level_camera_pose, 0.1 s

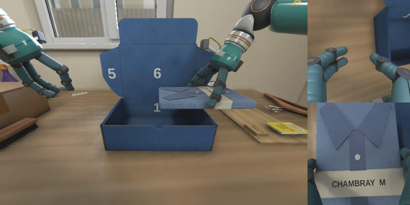R 138 115 351, -50 87 1, 2 0 100, 126, tips 0 -85 139, 12 80 143, -12 83 141. L -264 90 329, 29 89 35, 96 -25 -15, 41, tips 0 29 146, 12 -28 146, -12 -28 147. Base. Head 0 22. Camera 1005, 0 38 93, 100 0 0
R534529338450587501502500600126t500500500i500500500m500500500 L434523332529589535596475485041t500500500i500500500m500500500 B500500500 E500500

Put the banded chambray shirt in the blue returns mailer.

R519529339450587501503500600126t500506503i500491504m500498501
